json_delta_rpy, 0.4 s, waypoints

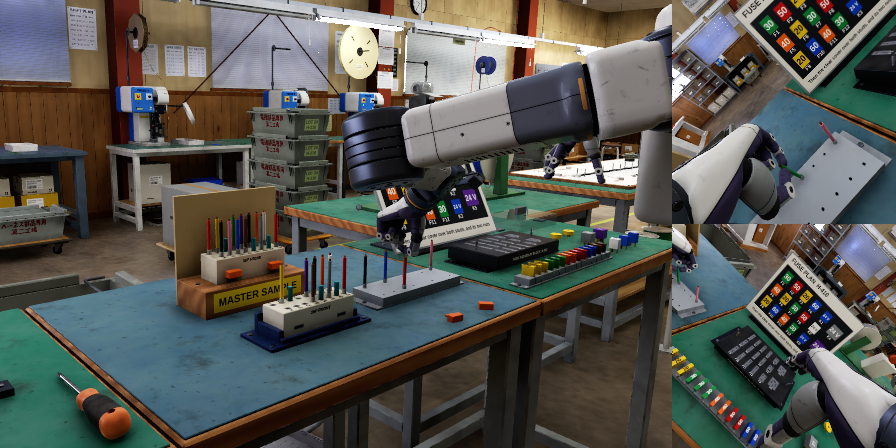R 356 -471 209, 0 0 -100, 100 0 0, 96, tips 15 -12 123, 21 106 124, 4 106 125, -13 107 122, -28 104 102. L 566 -71 66, 8 -4 -100, -90 43 -9, 0, tips 17 -36 106, 19 -53 107, 7 -44 73, -10 -41 65, -21 -39 59. Base. Camera -24 963 372, 58 -79 -20, -80 -59 2

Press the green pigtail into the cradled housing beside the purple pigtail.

{"right": {"position": {"x": 0.2, "y": -0.1, "z": -0.2}}, "left": {"position": {"x": -0.1, "y": 0.0, "z": 26.9}, "thumb": {"thumb_x": 2.1, "thumb_y": -14.7, "thumb_z": -8.5}, "index": {"index_x": 2.8, "index_y": 13.1, "index_z": -8.4}, "middle": {"middle_x": 0.1, "middle_y": -0.1, "middle_z": -5.2}, "ring": {"ring_x": 0.0, "ring_y": 0.0, "ring_z": -4.0}, "little": {"little_x": 1.0, "little_y": 0.1, "little_z": -2.9}}, "base": {"forward": 0.0, "left": -0.1, "turn_left": 0.0}}
